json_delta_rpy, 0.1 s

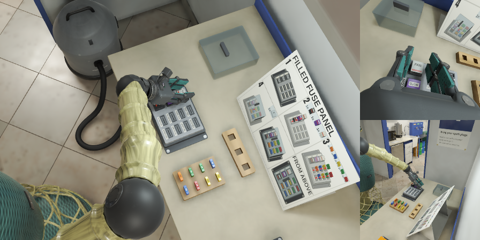R 787 109 85, 75 -7 -65, -9 -100 1, 41. Camera 495 -358 1297, 18 29 -94, 88 -47 2

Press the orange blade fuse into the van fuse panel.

{"arm": {"position": {"x": -3.1, "y": -5.8, "z": 9.1}, "grip": 0.32}}
